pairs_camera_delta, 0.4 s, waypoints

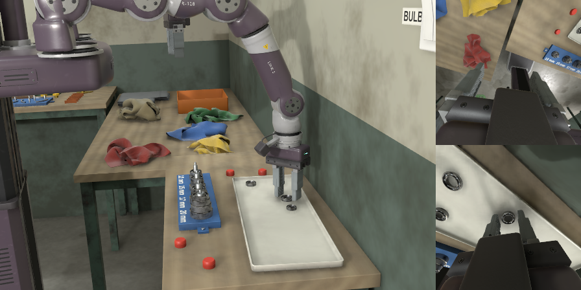R 170 116 1190, 4 96 28, 78 15 -61, 38. L -127 -283 1491, 4 96 28, 27 26 -93, 94. Base. Camera 473, -4 -96 -28

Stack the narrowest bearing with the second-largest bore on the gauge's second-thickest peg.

R: position x=+0 y=+5 z=+2 rotation rx=+0.0 ry=+0.0 rz=-0.1 | L: position x=+0 y=+0 z=+0 | base forward=+0 left=+0 turn_left=+0.0
